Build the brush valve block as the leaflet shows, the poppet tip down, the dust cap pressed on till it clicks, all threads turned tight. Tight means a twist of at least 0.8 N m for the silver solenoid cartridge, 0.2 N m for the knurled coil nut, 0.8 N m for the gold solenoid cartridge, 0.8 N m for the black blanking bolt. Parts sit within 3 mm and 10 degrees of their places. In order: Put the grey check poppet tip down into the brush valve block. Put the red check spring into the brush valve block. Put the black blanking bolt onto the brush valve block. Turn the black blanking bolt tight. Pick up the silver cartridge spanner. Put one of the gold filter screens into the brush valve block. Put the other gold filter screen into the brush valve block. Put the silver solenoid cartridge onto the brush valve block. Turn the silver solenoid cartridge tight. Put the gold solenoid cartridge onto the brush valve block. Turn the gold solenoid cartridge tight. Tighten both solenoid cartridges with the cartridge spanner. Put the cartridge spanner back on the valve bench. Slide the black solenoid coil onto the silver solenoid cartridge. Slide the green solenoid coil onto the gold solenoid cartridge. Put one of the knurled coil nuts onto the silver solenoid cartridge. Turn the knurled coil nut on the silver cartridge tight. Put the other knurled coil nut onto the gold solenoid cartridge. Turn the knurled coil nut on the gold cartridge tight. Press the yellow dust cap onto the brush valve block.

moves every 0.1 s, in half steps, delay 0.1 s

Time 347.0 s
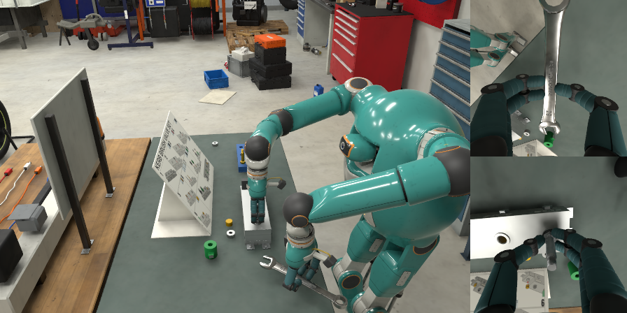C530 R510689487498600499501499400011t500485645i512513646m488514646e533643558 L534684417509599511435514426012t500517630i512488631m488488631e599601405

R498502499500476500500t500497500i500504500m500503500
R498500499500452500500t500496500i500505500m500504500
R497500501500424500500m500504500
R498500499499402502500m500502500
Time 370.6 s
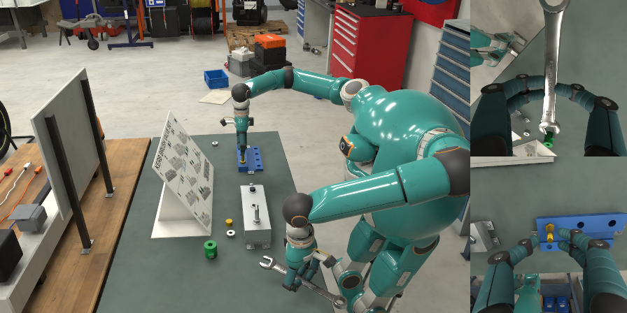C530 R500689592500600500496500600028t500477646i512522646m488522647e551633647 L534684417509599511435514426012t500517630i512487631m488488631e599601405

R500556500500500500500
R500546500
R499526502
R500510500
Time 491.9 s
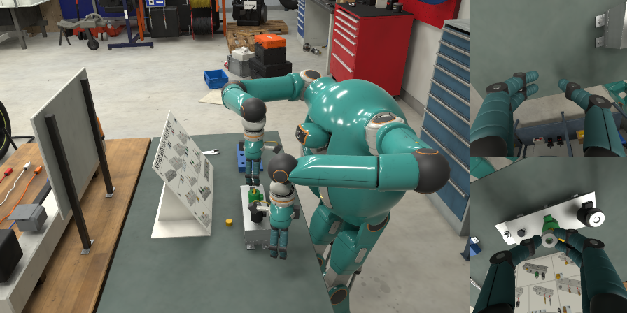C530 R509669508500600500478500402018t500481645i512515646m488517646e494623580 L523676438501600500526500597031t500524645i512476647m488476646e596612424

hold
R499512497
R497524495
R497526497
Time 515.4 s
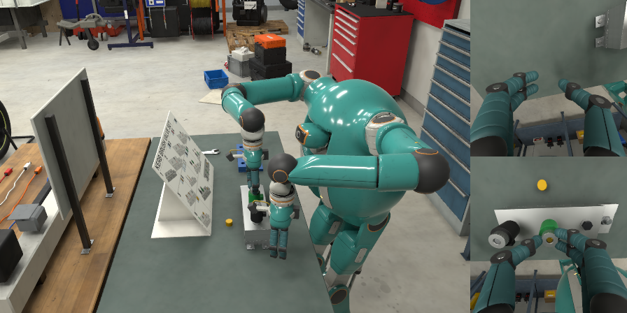C530 R508676507500600500515500599018t500482645i512517646m488517646e494626580 L523676438501600500526500597031t500524645i512476647m488476646e596613424

R500500500501616498500
R502500501502614501500
R501500503503614499500
R501500503501616498500
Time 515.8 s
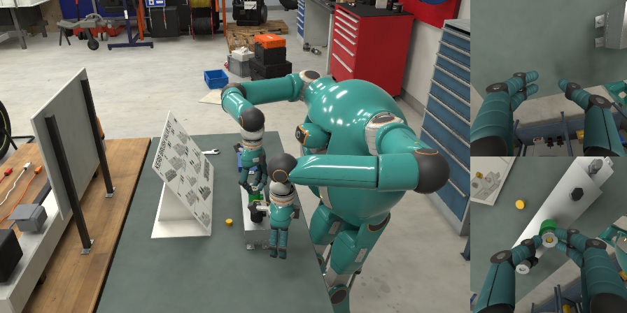C530 R508676507500600499579500562018t500482645i512517646m488517646e494626580 L523676438501600500526500597031t500524645i512476647m488476646e596613424

R501500503501618498500
R501500503503618499500
R502500501503616499500e501502498
R502500501500616500500t500511495i500494498
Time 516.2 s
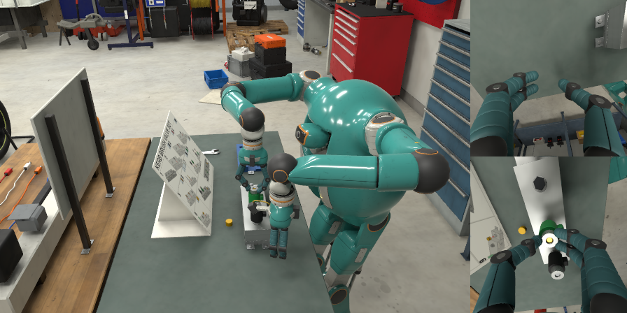C530 R508676507500600499598500479018t500482645i512517646m488517646e494625581 L523676438501600500526500597031t500524645i512476647m488476646e596613424

R501500503500616500500
R502500501501608498500
R502500501501568498500
hold
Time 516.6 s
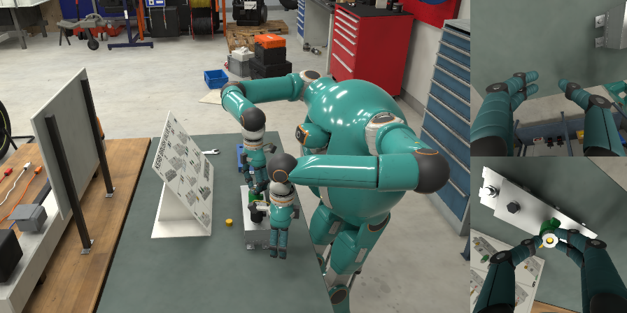C530 R508676508500600499553500415018t500482644i512517646m488517646e494624581 L523676438501600500526500597031t500524645i512476647m488476646e596613424

R500500500500504500500
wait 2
Rt500508498i500495499m500493498
R500500500500496500500t500503499i500498499m500498499
R500500500500478500500t500499500i500501500m500501500
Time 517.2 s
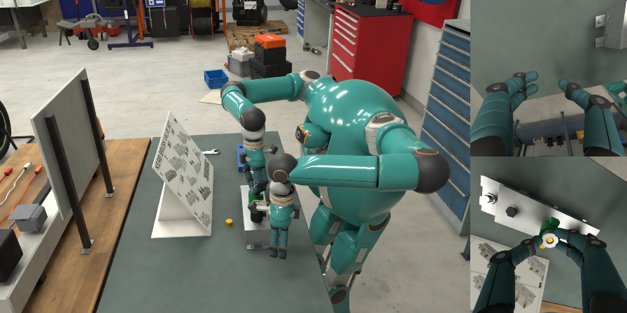C530 R508676508500600499549500413018t500482644i512517646m488518646e494624581 L523676438501600500526500597031t500524645i512476647m488476646e596613424

R500500500500452500500t500498500i500502500m500502500
R500500500500422500500t500498500i500502500m500503500
R498500499499398502500m500502500
R499500497497388501500
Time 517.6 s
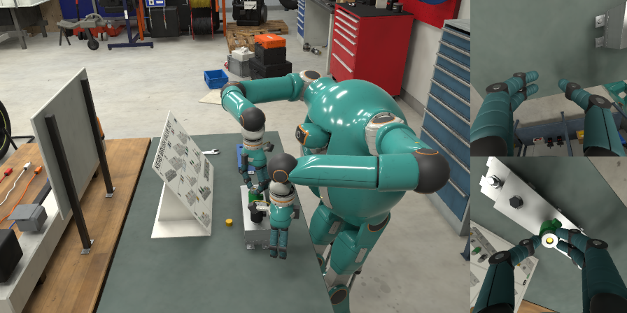C530 R508676508500600499582500443023t500480645i512519646m488520646e494625581 L523676438501600500526500597031t500524645i512476647m488476646e596613424

R501500498500386500500t500499500i500502500m500501500
R501500498500384500500t500499500m500501500
R501500498499382502500
R501500498497384501500
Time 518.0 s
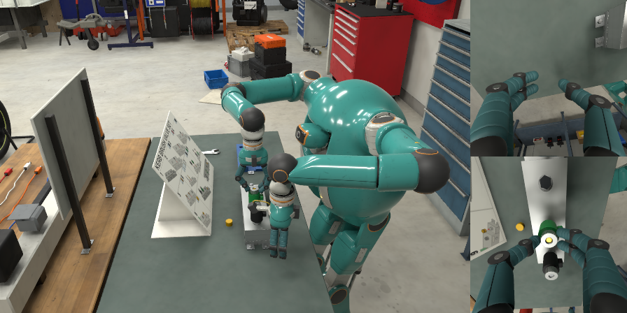C530 R508676507500600499597500525026t500478645i512521646m488522647e494625581 L523676438501600500526500597031t500524645i512476647m488476646e596613424

R501500498498384499500t500499500
R501500498500384500500i500501500
R503500499499386502500
R503500499497384501500t500499500
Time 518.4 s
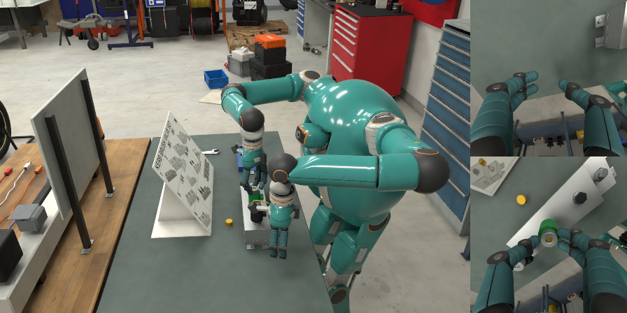C530 R509676507501600500543500590027t500478645i512522646m488522647e494626580 L523676438501600500526500597031t500524645i512476647m488476646e596613424

R502500501497384501500
R502500501499384502500m500501500
R502498501499384502500
R502498501500384500500
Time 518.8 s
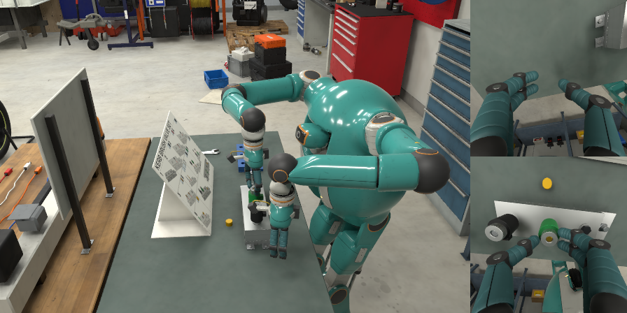C530 R509676507500600500469500595028t500477645i512522646m488522647e494626580 L523676438501600500526500597031t500524645i512476647m488476646e596613424

R499500502500384500500
R499500502498384499500
R501500503498384499500
R501500503497384501500
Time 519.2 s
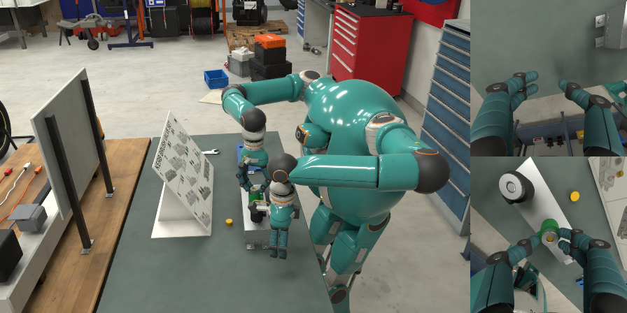C530 R509676507500600500407500537029t500477645i512522646m488523647e494627580 L523676438501600500526500597031t500524645i512476647m488476646e596613424

R499500502499384502500
R497500501500386500500
R500500500500384500500
R500500500498384499500
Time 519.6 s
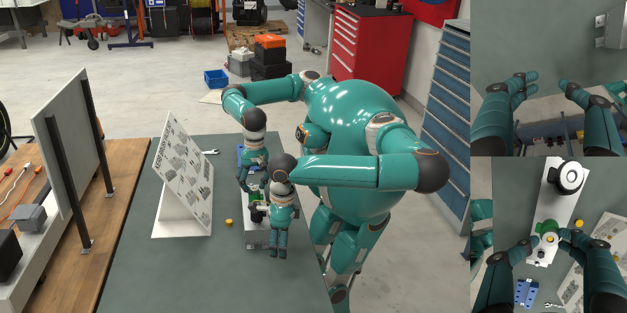C530 R509676508500600500412500453029t500477645i512522646m488523647e494627580 L523676438501600500526500597031t500524645i512476647m488476646e596613424

R499500502497392501500
R497500501499432502500
hold
hold
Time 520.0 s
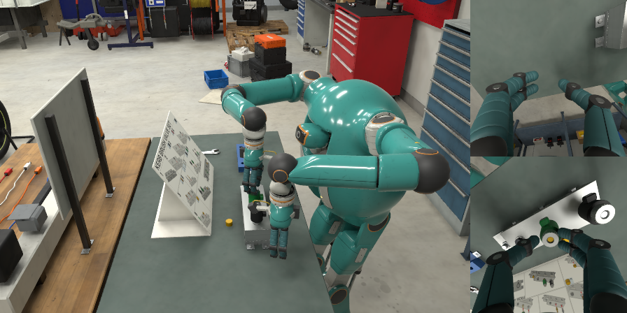C530 R509676508499600500465499406029t500477645i512522646m488523647e494627581 L523676438501600500526500597031t500524645i512476647m488476646e596613424

R500500500501500498500
hold
R500500500500500500500
Rt500503501i500497501m500496500
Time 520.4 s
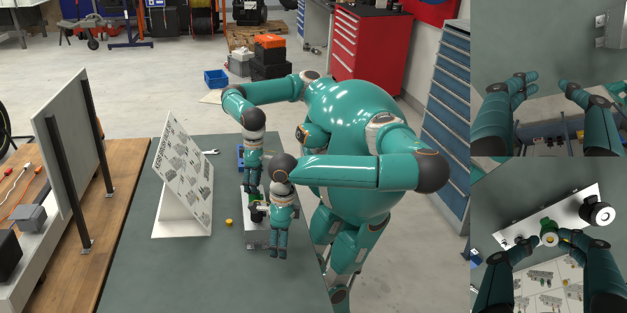C530 R509676508500600500466500406029t500477645i512522646m488523647e494627580 L523676438501600500526500597031t500524645i512476647m488476646e596613424

Rt500510501i500490501m500489500
R502500501t500505499i500496499m500495499
Rt500513495i500490496m500489496
Rt500520490i500484493m500484493
